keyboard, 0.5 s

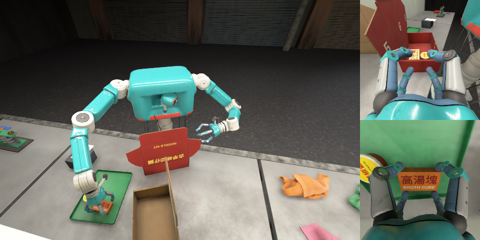R -389 806 355, 1 100 -1, 55 -2 -83, 82, tips 0 -49 123, 47 0 123, 0 47 123, -46 0 123. L 108 668 698, -95 22 -21, -30 -68 67, 44, tips 0 28 123, 29 0 123, 0 -29 123, -29 0 123. Base. Camera 1619, -1 62 78, 100 1 0

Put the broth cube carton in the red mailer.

R> f8 x23 thumb 0 6 -1 index -7 0 -1 middle 0 -8 -1 ring 7 0 -1 L> x1
